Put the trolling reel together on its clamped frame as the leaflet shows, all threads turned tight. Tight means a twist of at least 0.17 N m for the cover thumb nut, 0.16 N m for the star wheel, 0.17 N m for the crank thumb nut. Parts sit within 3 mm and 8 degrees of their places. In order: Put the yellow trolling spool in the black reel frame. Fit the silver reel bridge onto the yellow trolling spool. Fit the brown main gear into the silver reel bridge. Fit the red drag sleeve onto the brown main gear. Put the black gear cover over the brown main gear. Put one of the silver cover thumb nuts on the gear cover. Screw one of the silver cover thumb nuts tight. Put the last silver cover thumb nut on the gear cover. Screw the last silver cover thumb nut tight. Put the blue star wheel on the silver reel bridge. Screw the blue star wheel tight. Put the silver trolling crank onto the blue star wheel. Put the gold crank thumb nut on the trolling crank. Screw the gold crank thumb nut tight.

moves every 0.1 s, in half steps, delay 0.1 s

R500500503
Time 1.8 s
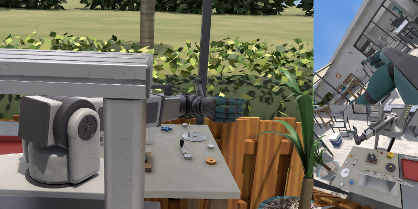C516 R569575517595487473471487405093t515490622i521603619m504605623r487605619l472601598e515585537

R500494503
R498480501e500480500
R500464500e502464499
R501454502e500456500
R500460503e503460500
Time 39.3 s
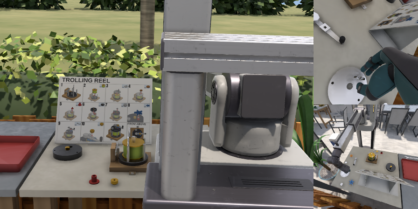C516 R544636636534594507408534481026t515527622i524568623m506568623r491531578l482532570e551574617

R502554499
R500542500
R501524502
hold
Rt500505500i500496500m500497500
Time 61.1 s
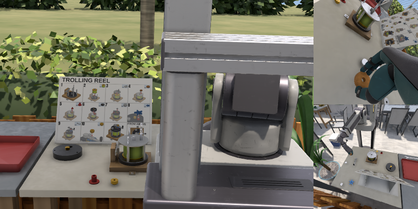C516 R556636573501600507403499524033t515519622i524566623m506568623r492529564l483531556e578579544

R422450517536456498500
R418450512527456498500
R416450509516456497500
R414452508508458493500
R415452502505458493500
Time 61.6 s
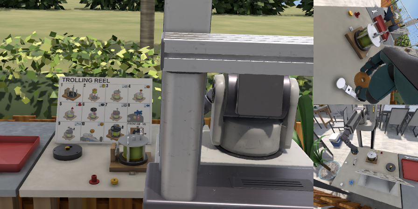C516 R535623577495594533401500483033t515519622i524566623m506568623r492529564l483531556e562569545

R414452495502458493500
R415452486499456493500
R415454481495454491500
R415458475487452488500
R420462471477452483500
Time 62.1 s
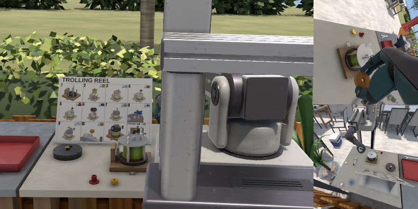C516 R511610575490595530417509445033t515519622i524566623m506568623r492529564l483531556e540557553

R430472471470454481500
R437482470468456478500
R455500478472466482500
R471514485480478489500
R488512492489490493500
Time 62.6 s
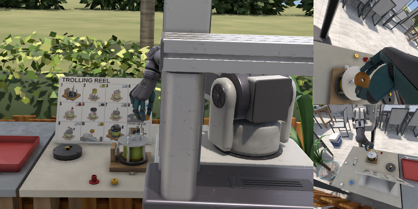C516 R492604566500600504448504415033t515519622i524566623m506568623r492529564l483531556e512552566

hold
R503500500498500501500
hold
hold
R504508502498502501500
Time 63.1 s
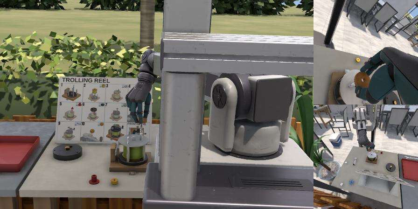C516 R491605564502600500452501412033t515519622i524566623m506568623r492529564l483531556e508554567

R504518502498500504500
R503518500
R503514500
R501514502
R503514503
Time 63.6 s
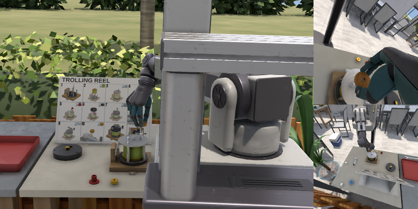C516 R491609564500600499452499412033t515519622i524566623m506568623r492529564l483531556e509558568

R501516502
R503518500
R503526500
R501534502
R501540502
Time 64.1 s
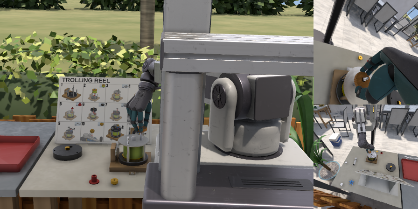C516 R491615564500600499452499412033t515519622i524566623m506568623r492529564l483531556e509562568

R503540500
R503532500
R501520502
R501510502
hold
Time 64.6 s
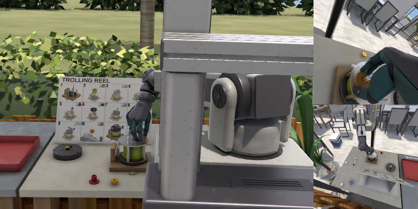C516 R491624564500600499452499412033t515519622i524566623m506568623r492529564l483531556e509570568

hold
Rt501508499i499495499m500496499
Rt500501500i500501500m500501500r500500501
Rt500499500r500500501
Rm500501500r500500499
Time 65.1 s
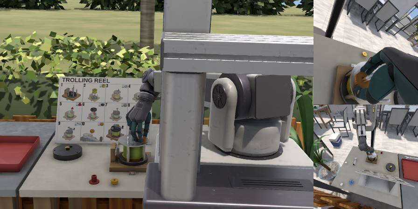C516 R491624564501600499452500412034t515518622i524567623m506569623r492529565l483531556e509570568

Rt500499500i500501500m500501500r500500499
Rt500498500m500502500
Rt500494500i500505500m500506500r500500501
Rt500493500i500508500m500510500r500500505l500500502
Ri500508500m500510501r499499506l500500509
Rm500508500r499502509l499500507
R503492503t500500501m500502501r499503509l499502511
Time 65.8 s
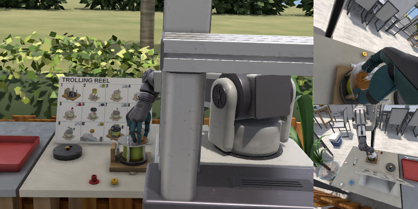C516 R491624564501600499452499412049t515513621i524576623m506578623r492528570l483531562e509570568

R503474503m500499501
R501450502t500503500m500497500l500501505
R503432500m500499500
R503428500t500505499i500497499m500497499r500499499
R501442502t500503500i500500499m500500499
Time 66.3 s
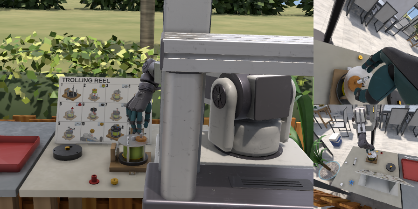C516 R491614564500600499452499412048t515515622i524577623m506578623r491532578l482532570e509562568

R501462502i500501500m500501500
R501482502m500501500
hold
hold
hold
R487490498511508507500t500503500i500496500m500497500
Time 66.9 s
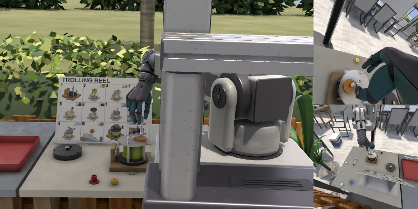C516 R491605564500600499452499412045t515518622i524578623m506578623r491531578l482532570e509555568

R471484493521514516500t500505500i500495500m500496500
R447500482531518526500i500494500m500496500
R428522475533522532500t500504500i500496500m500496500
R422536467522524529500t500501500i500499500m500499500
R425546459508524522500t501507498i499496499m500497499r500500499l501500500
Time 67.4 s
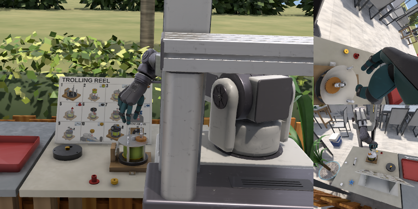C516 R479606562486597520440508420034t515522622i524571623m506573623r491531578l482532570e509554553

R430554449499524517500t500501500i500499500m500499500r500501500l500500501
R438556443493522514500t500501500i500499500
R447558435488522510500t500508498i500496499m500496499r500499497l501500499
R456558430483522504500t500500501i500501500m500499500r500499500l500501500
R462560428475522490500t500504500i500498500m500499500r500499499
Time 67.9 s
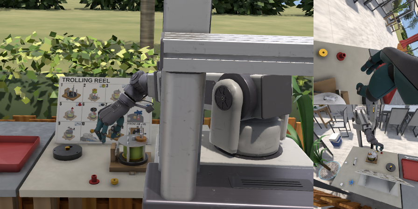C516 R460620548478595523424498436027t515527621i524568623m506570622r491532578l482532570e502568536

R469558430468522478500t500496501i500503501m500501501r500500501
R477552443469518474500
R486542459475514477500i500502500
R495522478487508488500
hold
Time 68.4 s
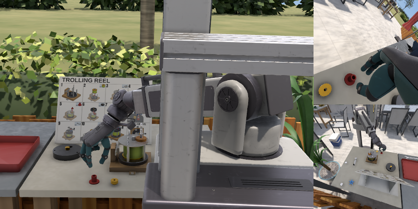C516 R452635530498600501412499452029t515526622i524570623m506570623r491531578l482533570e491579528

R503500500
hold
R501504502
R499524498500498500500
R496544495
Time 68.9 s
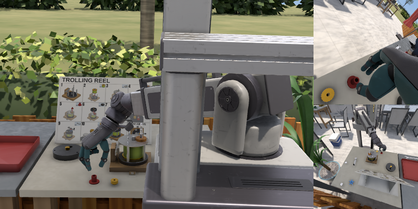C516 R452637529500600500412500453029t515526622i524570623m506570623r491531578l482533570e490580527

R496548498
R500542500
R501524502
R501508502
hold
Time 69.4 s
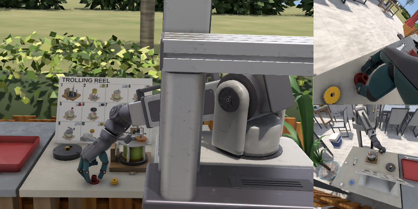C516 R451647528500600500412500452029t515526622i524570623m506570623r491531578l482533570e489589527

Rt500501500i500499500m500499500
Rt500504500i500496500m500495500
hold
Rt500504500i500496500m500495500
Rt500503500i500496500m500495500
Rt500503500i500496500m500495500
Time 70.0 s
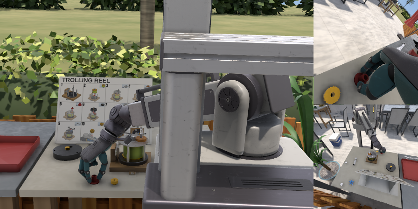C516 R451648528500600500412500452021t515530622i524566623m506565623r491531578l482533570e489589527

Rt499503500i500495499m500495500
Rt499504500i500495499m500495500
Rt500499500m501500500
Ri500499500m500501500
Rt500499500
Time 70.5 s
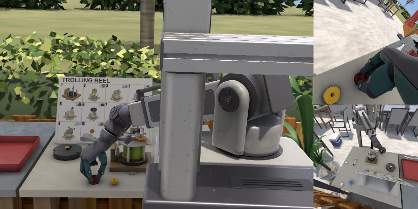C516 R451647528500600500412500452013t515532622i524559622m506560623r491531578l482533570e489589527

hold
Ri500497499
Ri500496499
Ri500498500
Rt500505499i500505501m500497499r500500499
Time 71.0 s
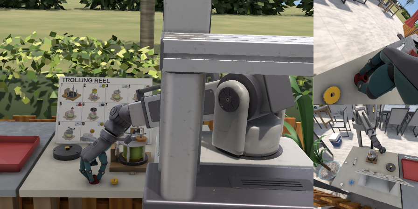C516 R451648528500600500412500452014t515530622i524557622m506561623r491531578l482533570e489589527

Rt501510497i499503500m500495498r500499497l501499498
Rt501507498i499502500m500497498r500499496l501499496
Rt500506499i500499500m500495499r500499496
Rt499504499i500498500r500499496l501499496
R503498503t499505499i500497500r500499496l501499496
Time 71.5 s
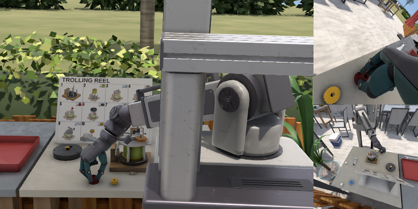C516 R451648528500600500412500452012t516534621i523561622m506560623r492530576l482532567e489589527

R503490503m500495498r500499496
R501482502t499507498r500499496l501500497
R501472502t500508497m499494497r500499496
R501466502t500509497r500500496l501500497
R501464502r500500496
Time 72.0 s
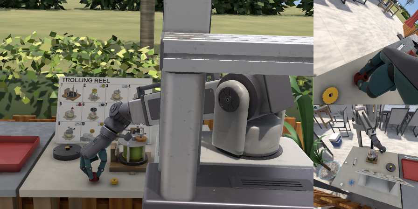C516 R451644528500600500412500452011t515533622i524560622m506559623r492529570l483531561e489586527

R501466502l501500498
R503480500
Rr500500497
hold
hold
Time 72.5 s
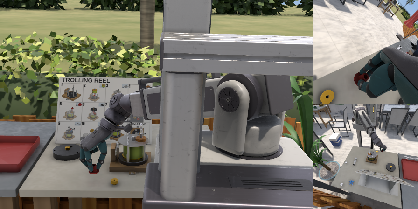C516 R452637528500600500412500452010t515534622i524560622m506559623r492528566l483531558e489580526

R505478522504504507500
R512456542509512513500
R522444560512516516500
R531440570513518515500i499497499m500494497r499501498
R538438578510520512500t499510497m500493497l500500499
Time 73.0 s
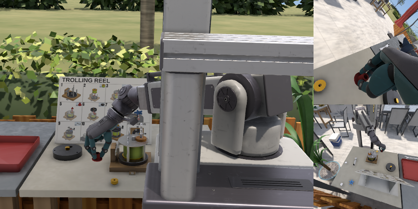C516 R454628538491599507409494460010t515534622i524560622m506559623r492528565l483531558e496575529

R544438576505518506500t500511496i499496499
R551438569504518502500r500500498
R559440563502520499500
R569442556499520498500m500492497
R578446551496520498500
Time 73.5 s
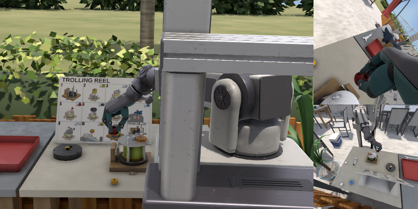C516 R468611557489599513403492476010t515534622i523560622m506559623r492529564l483531556e509562537

R585452543490520495500
R584464533484520490500
R572486523484518490500
R551508514486514493500
R529512507490508495500
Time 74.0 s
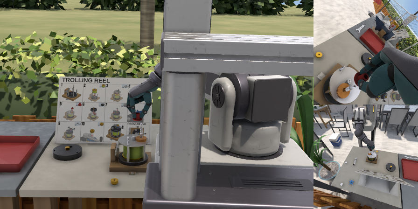C516 R488602565495600504400495494010t515534622i523560622m506559623r492529564l483531556e525552544

R511504504t499507498i500498500m500494497
Rl501500501
hold
R501500502
R501510502502500499500
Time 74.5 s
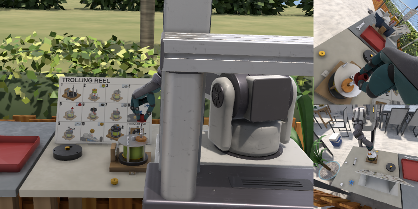C516 R491603565497600501400497497011t515533622i523559622m507559623r492529564l483531556e527553546

R501518502
R501518502
R501516502
R501514502
R503514500
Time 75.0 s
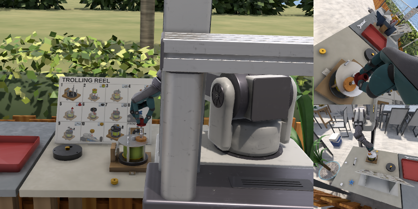C516 R491608565498600501400498497011t515533622i523559622m507559623r492529564l483531556e526556545

R503514500
R501516502
R501520502
R504526502
R503534503
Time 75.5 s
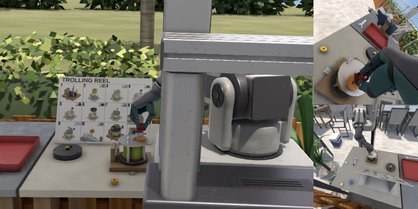C516 R490612565498600501400498497011t515533622i523559622m507559623r492529564l483531556e526560545

R501538502
R503530500
R503518500
R501508502
R501502502
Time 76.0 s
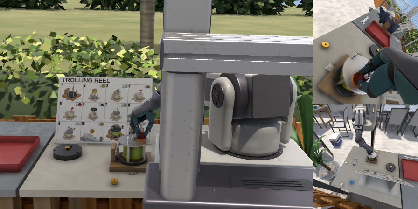C516 R491620565497600501400498497011t515533622i523559622m507559623r492529564l483531556e526567546

Rt500509497m499493497
Rt500511496i500498499
Rt500508498m499494498
Rt500503499i500499500m500498499
Rt500499500i499500500m501500500r500500499l500500499
Rt500499500i500501500m501501500r500500499l500500499
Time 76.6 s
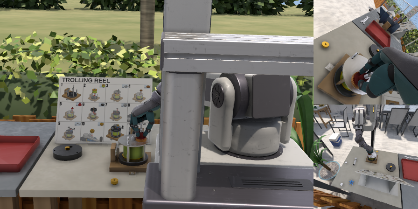C516 R491620565498600502400498497010t515534622i524560622m506559623r492529564l483531556e526567546

Rt500499500i500501500m500501500r500500501l500500501
Rt500499500i500501500m500501500r500500501l500500501
Rt500497500i500503501m500503500
Rt500493500i500507501m500508500r500500503l500500502
Rt500494500i500507501r499501506l500500508
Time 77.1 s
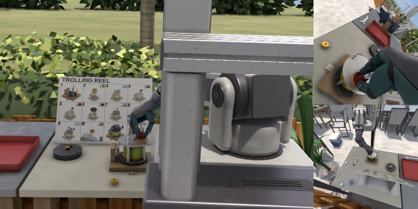C516 R491620565498600502400498497016t515531622i523562623m507562623r492529565l482531557e526567546

Rt500497500i500505500l500500506
Ri500502500r499501507l500501505
Rr500502507l501500505
Rl501500505
Rr500501503l500501506
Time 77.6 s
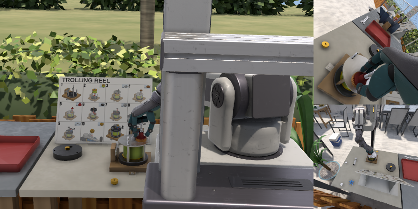C516 R490620565498600502400498497028t515526622i524568623m507569623r491530574l482531565e526567546

R503498503l499502504
R503484503l500501502
R501466502l500501501
R503448500
R503440500
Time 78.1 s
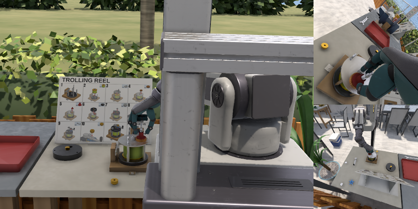C516 R491617565498600502400498497028t515526622i524569623m507569623r492531578l482532570e526564546

R501446502
R501456502l500500501
R501474502
hold
hold
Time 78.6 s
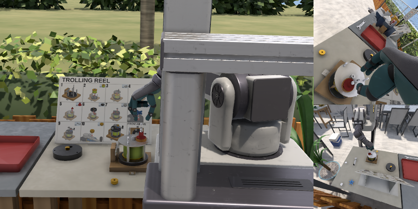C516 R491604565498600502400498497028t515526622i524569623m507569623r492531578l482532570e526554545

R503500503
hold
hold
hold
R503500503
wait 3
Rt500498501i500504500m500501500
Rt500484503i501521498m500512500r499502506l500501502
Rt500462499i500543489m499531497r496522527l498508516
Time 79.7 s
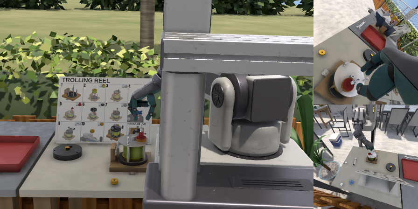C516 R491604565498600502400498497028t515526622i524569623m507569623r492531578l482532570e526554546

Rt500448488i498549481m498550487r493559536l491536532
Rt499457483i497537480m498544483r497583520l487573518
Rt500474483m498531483r498571498l488577493
Ri499509492r502540488l495553476
Rt501496495r502515492l500523480
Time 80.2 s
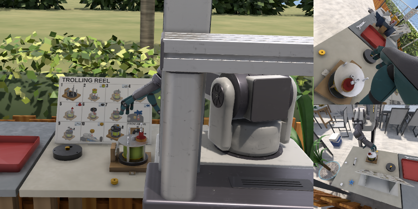C516 R491604565498600502400498497093t514469612i522625604m505622610r486601615l470586602e526554546

Rr501510493l501508490
R489498509507504505500t500503502i500495505m500496504r500499502l502499502
R466496521518512511500t500507504i500491508m500492507l502494508
R442500534526518518500t500509508i500495505m500495505l501496505
R424508544528522523500t500505503i500495504m500495504r500495504l501496504
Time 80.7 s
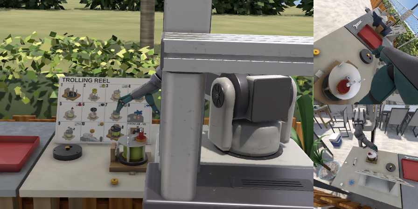C516 R488604567495600506400495499093t515465606i521627602m504629606r487628604l469622580e525554544

R415514549524524525500t500504504i500496503m500496503l501498503
R411518550515524521500i500498501m500499500
R410520548509522516500t500507505i500497501m500499500
R407522548500522513500t500501501i500501500m500501500
R403526544496524511500t500503500i500498501m500499501
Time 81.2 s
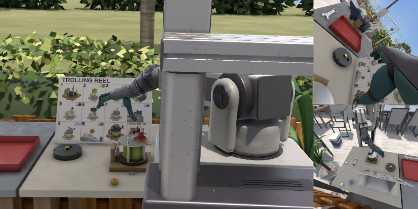C516 R463607581481594527405475519093t515474614i521620608m504623611r487621609l471616587e510563543

R403528538495524512500t500506502i500496502m500497501
R405532531492526509500t500510505i500494503m500496502
R403536525487528506500t500507504
R403542512483532502500
R405552497475536495500t500489496i500505498m500502500
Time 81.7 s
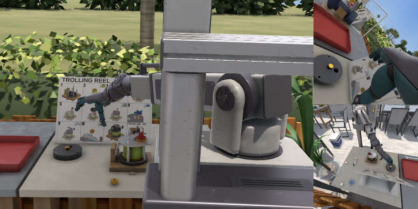C516 R439615590480595525413471540093t515482618i521615610m504620612r487621609l471616587e486572550

R416560479472540489500
R432566464472544482500
R453566461476538484500t500497498
R474558470484526487500
R492542481492514491500
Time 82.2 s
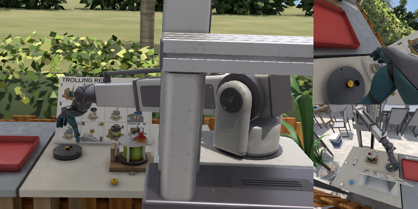C516 R416633584496600504435494576093t515473615i521619609m504621613r487621609l471616587e456579546

hold
R500502500
R501498502500500500500
R501500502
hold
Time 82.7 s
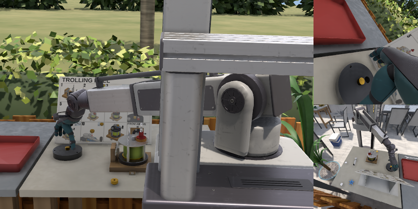C516 R415638581500600501440500580093t515473614i521619609m504621613r487621609l471616587e452583544

R501512504
R502536509498502501500
R502550509
R501550504
R501536502
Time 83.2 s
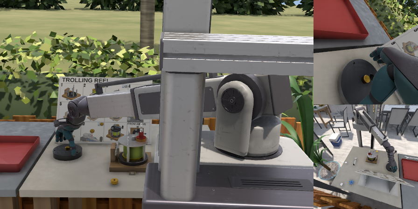C516 R415646582500600500441500581093t515473614i521619609m504621613r487621609l471616587e452588545

hold
hold
hold
Rt500505502i500496503m500496503r500497502l501496503
Rt500506502i500494504m500495504r500495503l501495505
Rt500506502i500494504m500494504r500496503
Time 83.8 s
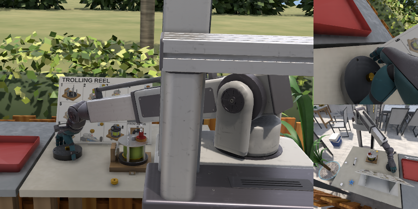C516 R415650582500600500441500581093t515474615i521619610m504620613r487621610l471615588e452592545

Rt500504502i500494504m500494504r500497503l500497503
Rt500504501i500495503m500494503r500497503l500495504
Rt500503501i500495503m500495503r500495503
Rt500499500i500499500m500495503r500493504l500496503
Rt500496499m500498502r500494504l500496503
